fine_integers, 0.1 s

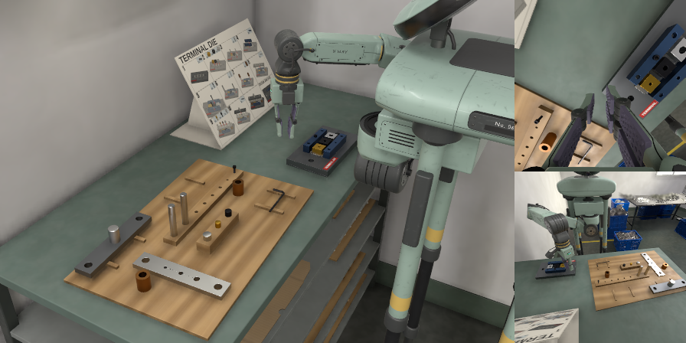R 557 -139 957, 0 0 -100, -82 -58 0, 18. Base. Camera -77 1091 1707, 43 -72 -54, -86 -51 1
55739,-13935,95724,27899,-14426,-5,1798,0,0,0

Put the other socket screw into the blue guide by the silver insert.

57625,-9672,95624,29634,-10403,-3,1799,-15,-3,0
